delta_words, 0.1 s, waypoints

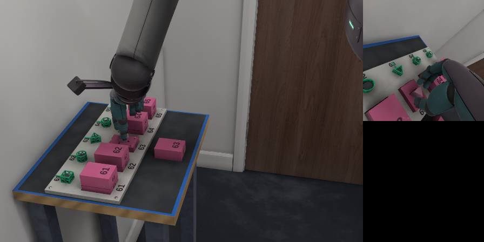R -142 526 808, -4 100 4, -24 -4 97, 25, tips 15 27 125, 25 67 126, 6 67 125, -10 42 57, -22 41 52. Base. Camera 572, -1 53 85, 100 1 0

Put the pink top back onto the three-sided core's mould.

R right 10 up 16 near 3 ccw 6 tipright 1 open 43t500478500i499521499m500521500r500498506l501498505 B500500500
